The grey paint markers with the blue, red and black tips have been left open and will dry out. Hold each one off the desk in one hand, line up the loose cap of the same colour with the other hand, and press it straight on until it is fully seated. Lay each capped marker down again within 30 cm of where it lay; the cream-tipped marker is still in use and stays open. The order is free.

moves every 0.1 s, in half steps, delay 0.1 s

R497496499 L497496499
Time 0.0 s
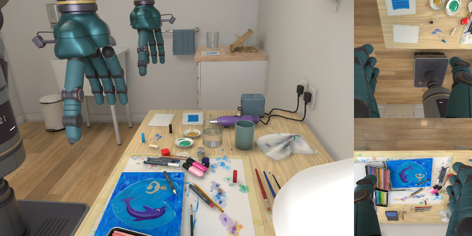C523 R446561410500600500513500599201t500381732i537616735m500616735r463616735e356407421 L469557544500600500487500401202t500620732i537383734m500383734r463383734e375412568

Ri500504499r500504499
Ri500517493r500517493
R498498501i500528487r500528487
Ri500537478r500537478
hold
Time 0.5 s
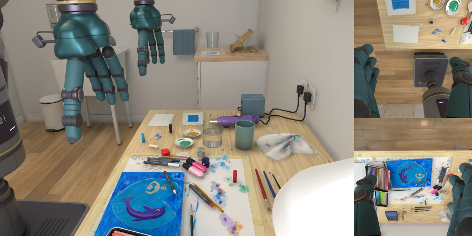C523 R446561411500600500513500599201t500381732i537643723m500616735r463643723e356407421 L469557544500600500487500401202t500620732i537383734m500383734r463383734e376412568

Ri500520485r500520485
Ri500511491r500511491
hold
hold
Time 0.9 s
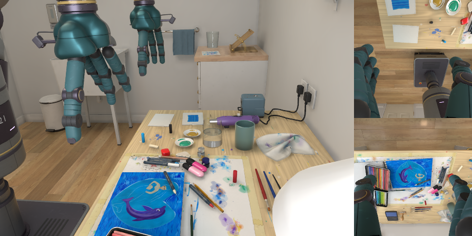C523 R446561411500600500513500599201t500380732i537663707m500616735r463663707e356407421 L469557544500600500487500401202t500620732i537383734m500383734r463383734e376412568

Li500497499r500497499
Li500483493r500483493
Li500472487r500472487
Li500462478r500462478
Li500477485r500477485
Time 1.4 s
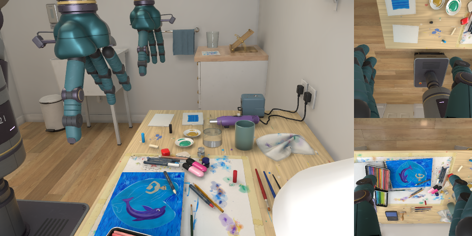C523 R446561411500600500513500599201t500381732i537664707m500616735r463664707e356407421 L469557544500600500487500401202t500620732i537362726m500383734r463362726e376412568

Li500481485r500481485
Li500489491r500489491
hold
hold
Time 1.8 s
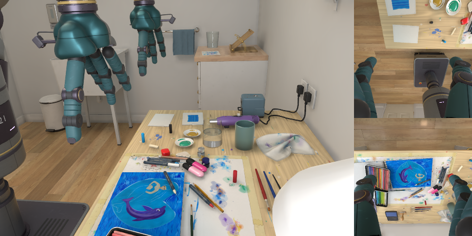C523 R446561411500600500513500599201t500381732i537664707m500616735r463664707e356407421 L469557544500600500487500401202t500620732i537337708m500383734r463337708e376412568

R497502499 L498502501
R497514499e507522501 L498514501e508522498
R497530499e507540501 L498530501e506540499
R497546499e509552500 L496546500e508552498
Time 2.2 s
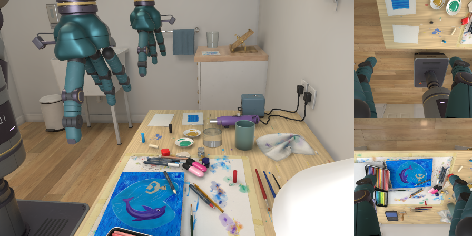C523 R446563411500600500513500599201t500381732i537664707m500616735r463664707e357410421 L469560544501600500487500401202t500619732i537336706m500383734r463336706e376416568

R498550501e512552501 L497550499e510552497
R498548501e512550501 L497548499e510550497
R497540499e507548501 L497540499e508548498
R497536499e504546500 L497536499e505546497
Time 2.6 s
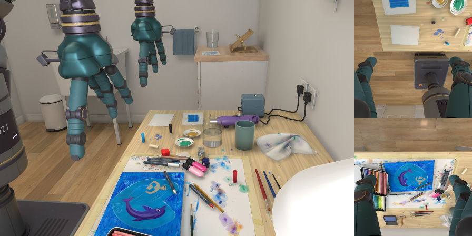C523 R446574411500600500513500599201t500381732i537664707m500616735r463664707e357420421 L469571544500600500487500401202t500619732i537336707m500383734r463336707e376425568

R497536499e506548499 L497536499e505548497
R498540501e507550501 L498538501e506550499
R498534501e503548501 L498532501e504548500
R498518501e501536502 L498518501e502536499
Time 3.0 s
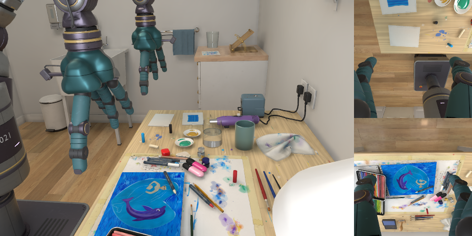C523 R446583411500600500513500599201t500381732i537664707m500616735r463664707e357429421 L469579544500600500487500401202t500619732i537336707m500383734r463336707e376434568

R497502499
L499496498
hold
hold
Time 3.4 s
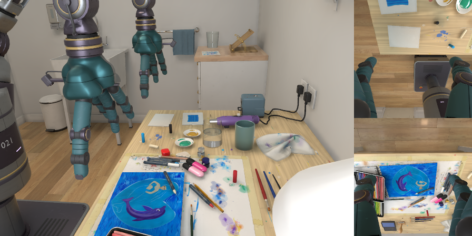C523 R446584411500600500513500599201t500381732i537664707m500616735r463664707e356430421 L469581544501600500487500401202t500619732i537336707m500383734r463336707e376436568

hold
R499498503t500505500m500495500 L497498499t500495500m500506500
R501498506t500511500m500489500 L498498496t500489500m500511500
R504500512500502500500t500512500m500489500 L504502494t500489500m500512500
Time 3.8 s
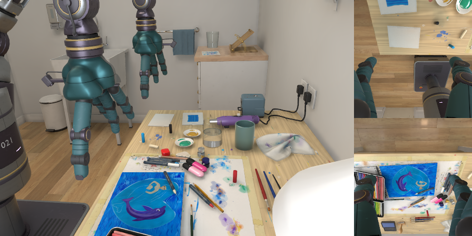C523 R446584411500600500513500599201t500383732i537664707m500613735r463664707e356430421 L469581544500600500487500401202t500617732i537336707m500387735r463336707e376436568

R505502515500504500500t500510499m500489499 L506504490t500490500m500511500
R507504519501512497500t500508499m500489499 L506506490499502498500t500492500m500511500
R505504520503522496500t500506500m500489500 L505506488497504495500t500494500m500511500
R505504520504532496500t500506500m500488500 L505504488495508491500t500494499m500511499
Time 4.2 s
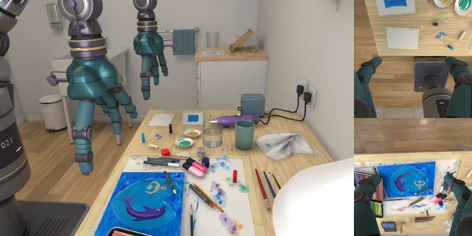C523 R448586414501600500519500598173t500396732i537664707m500598734r463664707e358431423 L471583542501600500486500401174t500604733i537336707m500402735r463336707e377437567

R505502520506540495500t500507500m500487500 L504504489494512488500t500494499m500511500
R506502521505542493500t500508500m500488500 L504506491492514484500t500492499m500512500
R506502521505544493500t500508500m500488500 L504506491492514484500t500492500m500513500
R506504521505542493500t500508500m500487500 L504506491490514485500t500491500m500512500
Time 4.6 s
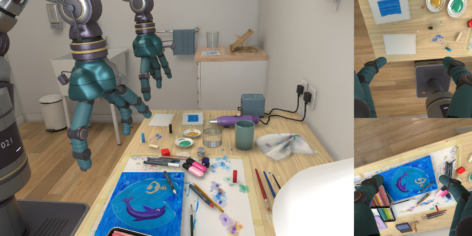C523 R450587419505600503547495588151t500404732i537664707m500583734r463664707e358430426 L473585539510599495477497403152t500596732i537336707m500416735r463336707e374435570

R505504520506542495500t500509500m500488500 L505506488489514483500t500491500m500512500
R505504520506542495500t500509500m500488500 L504508491489514483500t500491500m500512500
R506502521505542493500t500510500m500488500e506500529 L504506489490514485500t500491500m500512500
R505502522505542493500t500510500m500488500e507500532 L504506491490514485500t500490500m500512500
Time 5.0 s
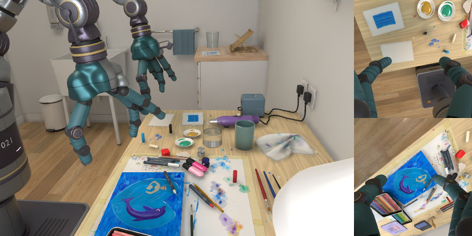C523 R452588423511599504573489568127t500413732i537664707m500569734r463664707e357429431 L474587537520597487466494406128t500587732i537336707m500431734r463336707e371435576

R505504522506542495500t500510500m500488500 L504506491490514485500t500489500m500512500
R506504521506542495500t500511499m500489500 L504506491489514483500t500489500m500512500
R506504521506542495500t500511500m500495500 L505508488489514483500t500489500m500512500
R506502521504542494500t500510500m500496500 L506508490490514485500t500490500m500512493
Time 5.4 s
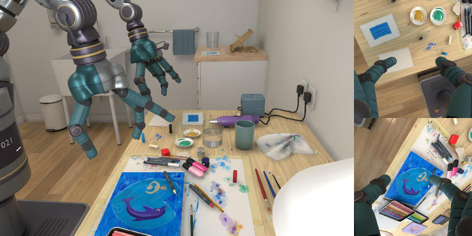C523 R454590428516599504590484540102t500425732i537664707m500555734r463664707e357428438 L476589535528593479455493411103t500576732i537336707m500445734r463336707e370436582

R506502521504542494500t500511500 L504508491490514485500t500489500m500512486
R506504521504542494500t500512500 L504508491490514485500t500488500m500511480
R506504521506542495500t500512500 L504510489490514485500t500488500m500511483
R506502521506542495500t500502500m500495500 L505508488489514483500t500488500m500510489
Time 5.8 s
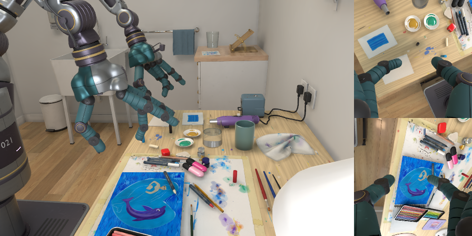C523 R456591432521598501597479509088t500437732i537664707m500553734r463664707e358428447 L478591532536588470445494417074t500563732i537336707m500461718r463336707e370440591

R505504520506542495500t500508499i500494505m500484497r500494505 L505508488487516484500t500488496m500510496
R507504523504542494500t500504500i500501500m500500501r500501500e508510561 L506508490488516486500t500488490
R506504521504542494500t500508499i500498502m500495499r500498502e508514565 L506508490488514486500t500489484m500505500
R506504521504542494500t500502500i500503497m500509501r500503497e509516567 L508508489487514484500t500488480m500503500
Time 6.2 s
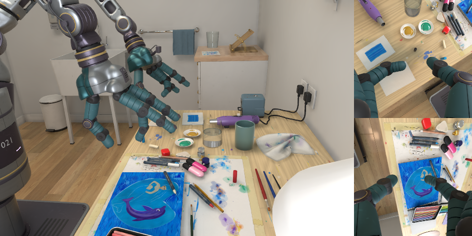C523 R458592437525597498594475476073t500444732i537662708m500546734r463662708e358429458 L480593530541582460435496424048t500548726i537336707m500472711r463336707e369448603

R505504520505542493500e508518565 L505508488487514484500t500489484
R507504523505542493500e508520568 L506508490489516483500t500491491
R506504521504542494500e508524570 L505510488489516483500t500493497m500501500
R508504521504542494500e508526572 L506512490487514484500t500495500
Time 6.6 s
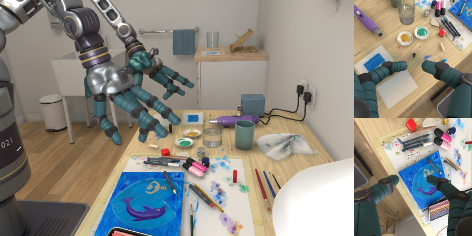C523 R460594441528596493580473446077t500446732i537664706m500552734r463664706e358432472 L482595528545575451426499432033t500535707i537336707m500474711r463336707e369462618

R508504521504542494500e507530575 L503514492488514486500t500496501
R506506521504542496500e507534575 L503514492488516486500t500496501
R506504521505542493500e505538576 L503514492487516484500
R507508519505542493500e505542576 L504516494487514484500
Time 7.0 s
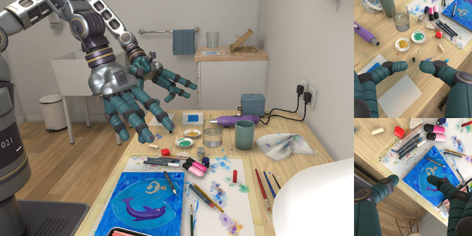C523 R462595446528595487557473423078t500446732i537664706m500552734r463664706e358438488 L483598526546567441419503441027t500530708i537336707m500474711r463336707e367480632

R506510517504542494500e507548575 L504516494487514484500
R505514513504542494500e508550572 L503516492487514484500
R505518513504540494500 L504516494487514484500
R503518510504540494500 L503516492489514483500
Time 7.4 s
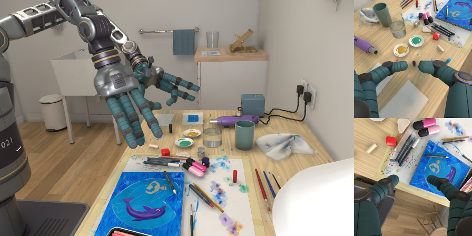C523 R463598449527594482528474408078t500446732i537664706m500552734r463664706e359448503 L485601525546557432414509450026t500529708i537336707m500474711r463336707e363504643

R503518510504542494500 L504516491489514483500
R505518509504542494500 L504514491488514486500
R505518511504540494500 L504514494489512488500
R503520510504532494500 L504514494492508488500
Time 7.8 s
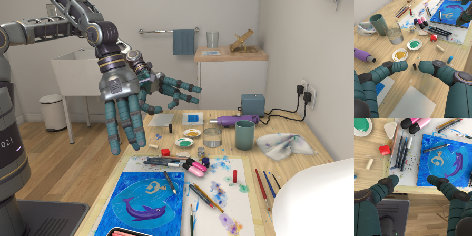C523 R464602452524594477496477403078t500446732i537664706m500552734r463664706e360459515 L486605523543548423410516459026t500528708i537336707m500474711r463336707e360527647

R503518510502524495500 L504512489494506492500
R501514506501512497500 L502510490
R501510506502504499500 L501506493
L500502496
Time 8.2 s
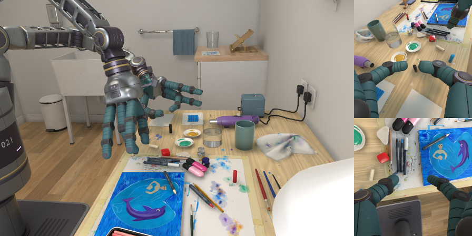C523 R465606454523594475480479404078t500446732i537664706m500552734r463664706e361465519 L487608522542543420409519462026t500528708i537336707m500474711r463336707e360536647

hold
hold
R499498498
hold
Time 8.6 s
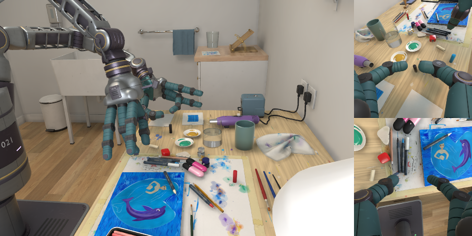C523 R465607454523594475481479404078t500446732i537664706m500552734r463664706e361465519 L487608522542543420409518462026t500528708i537336707m500474711r463336707e360536647

hold
R497496499
hold
R496494497 L497494499
R496492497 L496492497
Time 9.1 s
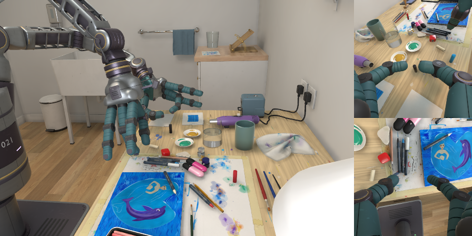C523 R465607454523594475481479404078t500446732i537664706m500552734r463664706e361465519 L487608522542543420409518462026t500528708i537336707m500474711r463336707e360536647

hold
hold
R496498497
hold
R498498496 L497498499
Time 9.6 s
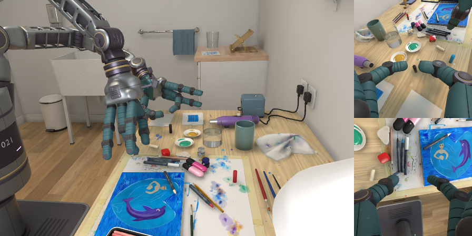C523 R465606454523594475481479404078t500446732i537664706m500552734r463664706e361464518 L487608522542543420409518462026t500528708i537336707m500474711r463336707e360536647

R504502491500502500500 L501508497
R511512481 L504522494
R520522469500502500500 L507538492501500497500e510548488
R527528460500504500500 L508546489
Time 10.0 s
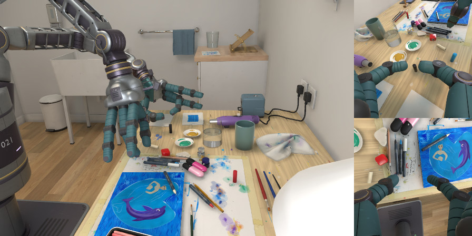C523 R468609451522594475480479404078t500446732i537664706m500552734r463664706e365467517 L488613521542543420409519462026t500528708i537336707m500474711r463336707e361540646

R527530457 L510544488
R527526460499504498500 L508532485500500500500t500497500m500504500
R518520469 L504520487t500496500m500505500
R508516480 L502510490m500505500
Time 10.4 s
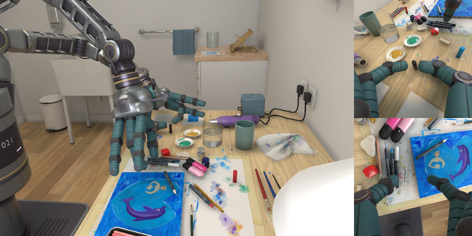C523 R473616443521594473477478405078t500446732i537664706m500552734r463664706e373473512 L490621518542543420409519463021t500527708i537336707m500477711r463336707e363548643

R503512492 L500502496t500496500m500505500
R498512496e509518504 Lt500496500m500505500
R497506495 Lt500496500m500505500
R495502491 Lt500496500m500505500
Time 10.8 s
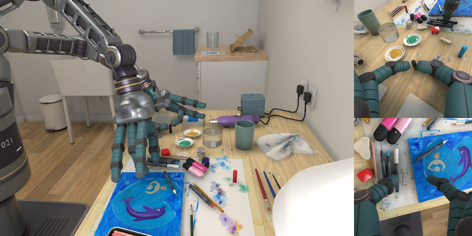C523 R474618442522594474477479405078t500445731i537664706m500552734r463664706e374475512 L490622518542543420409519462011t500523708i537336707m500483711r463336707e363548643

R493500481 Lt500496500m500505500
R494500479 Lt500496500m500505500
R492500475500502500500 Lt500495500m500505500
R492498475t500499501 Lt500495499m500504500
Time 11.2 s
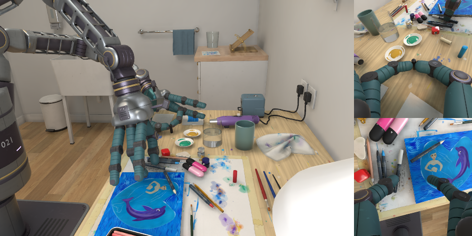C523 R473618438522594474477479405078t500445731i537664706m500552734r463664706e375473509 L490622518542543420409519462004t500519709i537336707m500487712r463336707e364548643

R491498473 Lt500498498i500501501m500504497r500501501
R493494477 L497490499t500496496i500505505m500509494r500505505
R495486485 L496472502501498502500t500494495i500511509m500513491r500511509
R496480497498498501500t500501500 L496452504500496509500i500512510r500512510
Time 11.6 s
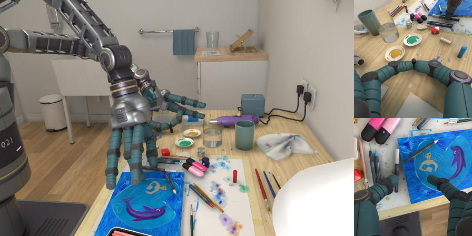C523 R472618434522594474476479405079t500444732i537664706m500552734r463664706e376471506 L490620518543543421410519462003t500519709i537340711m500488711r463340711e363546643

R502480521 L496436504501490520500t500492495i500510508m500512493r500510508
R506488539500496500500 L498436501502484530500i500510507m500512494r500510507
R509498549500496500500 L505444488503480541500i500511507r500511507
R508504543500494500500 L517456476501478547500i500511507r500511507
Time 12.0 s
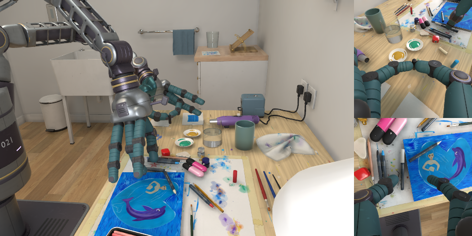C523 R473615441522594474479479405079t500444732i537664706m500552734r463664706e373471510 L490609519542552425413500451003t500520709i537354721m500488710r463354721e369519641

R506508530 L525464465502478548500i500511507r500511507e576372419
R503508514 L530468462504478547500i500511506r500511506e573388409
R497510504 L531468460506478546500e570396399
R496512497 L531468460506478546500i500506503r500506503
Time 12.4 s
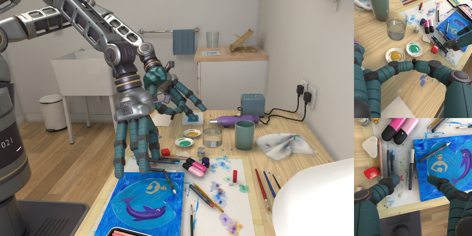C523 R474617445523594475480479404074t500449731i537664706m500552734r463664706e373472512 L496603511533564431428470438003t500520709i537367729m500488711r463367729e383496624

R495512491t500495501 L531468460505476545500i500506503r500506503
R495508487 L534468460505476545500
R495496480 L531468460505476545500
R493492477t500499500 L531468460505476545500t500491494i500503501r500503501
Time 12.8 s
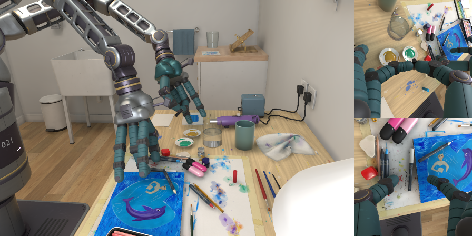C523 R474619443523594475480479404079t500445732i537664706m500552734r463664706e374472510 L502597504519574435454448428003t500520709i537373731m500488711r463373731e395484604

R495486480e504506498 L530472458507476544500
R495478487t500504499m500497501e499504503 L533472459507476544500
R496474493t500510488m500491489e498502505 L533472459505476545500
R499472498t500512483m500488483e496500506 L532476461504478543500
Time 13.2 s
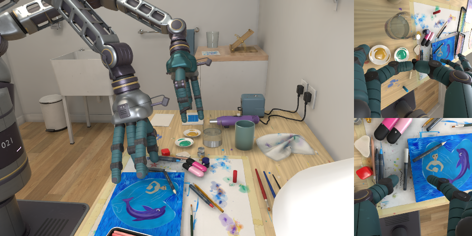C523 R473615440523594475480480404072t500448730i537664706m500549733r463664706e373470509 L509592496503579439488439421003t500520709i537375732m500488711r463375732e406485583

R501480506498500501500t500511481m500488478e497506508 L527482464503480537500
R499488512t500511484m500490485e497512513 L519488470502484526500
R499492521t500509490m500490492 L511492481500492513500
R500494527t500506495m500490498 L503496492500498504500
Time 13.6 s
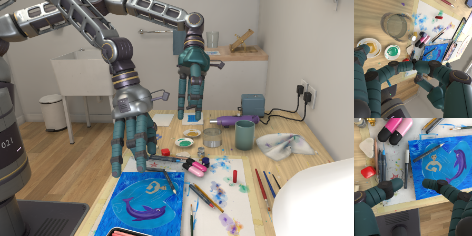C523 R473613443523594475480479404042t500463709i537664706m500533711r463664706e371470511 L513588490493579439511440421003t500520709i537375732m500488711r463375732e413493569

R500498531m500488500
R500498531t500501501m500489500
R500498531t500504502m500495500
R502498530t500508502m500496500
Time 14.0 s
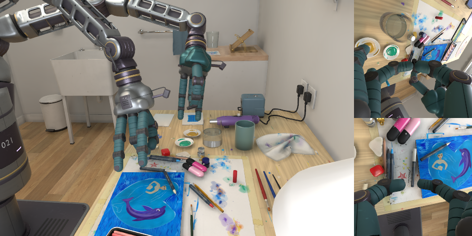C523 R474613449523594474480479404025t500467707i537664706m500521711r463664706e369472516 L513589490492579439511440421003t500520709i537375732m500488711r463375732e413494568

R503498532t500502501m500499500 L496498497
R502496530t500501499i500498503m500495498r500498503
R500496531t500502500i500500501m500499500r500500501
R500498527t500505499
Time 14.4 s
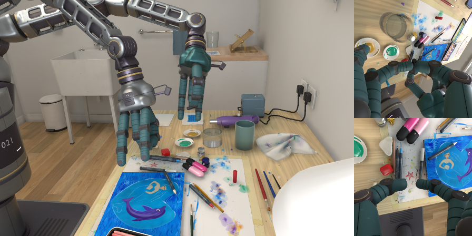C523 R475613456523594474480479404019t500471708i537664707m500518710r463664707e367474519 L513589490493579439511440421003t500520709i537375732m500488711r463375732e413494568

R499498516t500506500
Rt500501500
Rt500502499i500499501m500496498r500499501
Rt500503500i500501498m500501500r500501498
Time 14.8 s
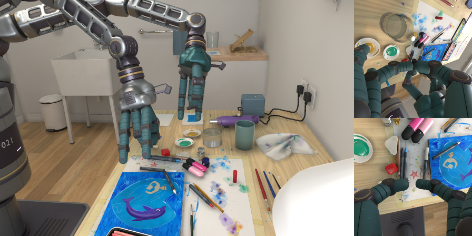C523 R475613458523594474480479404015t500475708i537663708m500518710r463663708e366475520 L513589490493579439511440421003t500520709i537375732m500488711r463375732e413494568

R498498501t500502499i500500499m500498499r500501499
R499504507t500502500i500503497m500502501r500503497
R498510510i500506494r500506494 L497496499
R499514507i500506494m500502501r500505495
